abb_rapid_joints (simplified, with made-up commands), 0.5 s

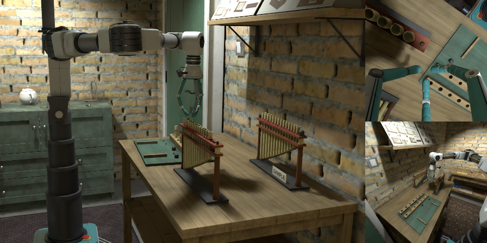R joints 98 61 -96 114 94 -89 -41, 532 -304 1033, -1 2 -100, -6 100 2, 23, tips 0 -18 200, 15 9 200, -16 9 199. Torso joints 415. Base. Camera 66 -1854 1333, 26 94 -20, 96 -26 1
MoveAbsJ [97.9,61.1,-96.2,113.6,94.0,-88.6,-41.0], v10, fine, tool0;
g_MoveTo 22.6;
Set_thumb [0.0,-17.6,199.5];
Set_index [15.1,8.9,199.6];
Set_middle [-15.7,9.0,199.3];
Set_torso [415.1];
Set_base [0.0,0.0,0.0];

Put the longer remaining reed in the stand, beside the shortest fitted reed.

MoveAbsJ [93.5,45.8,-97.0,113.6,90.1,-84.2,-25.6], v300, fine, tool0;
Set_index [14.4,8.4,199.6];
Set_middle [-15.8,9.0,199.2];
